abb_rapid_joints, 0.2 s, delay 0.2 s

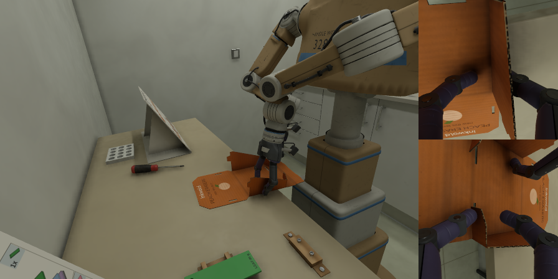R joints 35 22 -111 110 51 -60 61, 322 -36 897, 65 37 -67, 74 -10 67, 26, tips 0 -21 146, 0 21 147. L joints 76 -5 -112 70 -65 -23 68, 417 70 879, 27 6 -96, 13 99 10, 26, tips 0 22 146, 0 -20 146. Torso joints 628. Base. Camera 727 529 1287, -30 -87 -40, -93 36 -10
T_ROB_R: MoveAbsJ [35.1,22.2,-111.1,109.7,51.4,-60.2,61.4], vmax, fine, tool0;
T_ROB_R: g_MoveTo 26.1;
T_ROB_R: Set_thumb [0.0,-21.4,145.8];
T_ROB_R: Set_index [0.0,21.3,146.6];
T_ROB_L: MoveAbsJ [76.0,-4.8,-112.2,70.0,-65.1,-22.7,68.0], vmax, fine, tool0;
T_ROB_L: g_MoveTo 25.7;
T_ROB_L: Set_thumb [0.0,22.2,146.1];
T_ROB_L: Set_index [0.0,-20.0,146.0];
Set_torso [628.0];
Set_base [0.0,0.0,0.0];

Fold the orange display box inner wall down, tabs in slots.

T_ROB_R: MoveAbsJ [19.7,19.4,-110.7,111.6,75.9,-47.8,39.9], vmax, fine, tool0;
T_ROB_R: g_MoveTo 19.8;
T_ROB_R: Set_thumb [0.0,-17.6,145.2];
T_ROB_R: Set_index [0.0,16.1,145.5];
T_ROB_L: MoveAbsJ [75.3,-5.4,-112.8,68.8,-64.9,-22.8,67.8], vmax, fine, tool0;
T_ROB_L: g_MoveTo 45.9;
T_ROB_L: Set_index [0.0,-40.1,151.1];
Set_torso [626.8];
